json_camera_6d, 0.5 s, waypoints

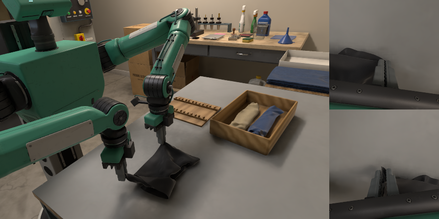R -124 192 631, 5 88 47, 14 -48 87, 10. L -10 110 772, 6 88 47, 57 -42 71, 2. Base. Camera 514, -6 -88 -48
{"right": {"position": [-0.124, 0.192, 0.631], "rotation": [-0.989, -0.019, 0.149, 0.140, -0.476, 0.868], "gripper": 0.010}, "left": {"position": [-0.010, 0.110, 0.772], "rotation": [-0.820, -0.225, 0.527, 0.569, -0.422, 0.706], "gripper": 0.002}, "base": [0.000, 0.000, 0.000]}

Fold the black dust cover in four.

{"right": {"position": [-0.151, 0.209, 0.662], "rotation": [-0.998, 0.040, 0.043, 0.019, -0.474, 0.881], "gripper": 0.006}, "left": {"position": [-0.036, 0.123, 0.800], "rotation": [-0.819, -0.230, 0.526, 0.571, -0.418, 0.706], "gripper": 0.001}, "base": [0.000, -0.001, 0.000]}
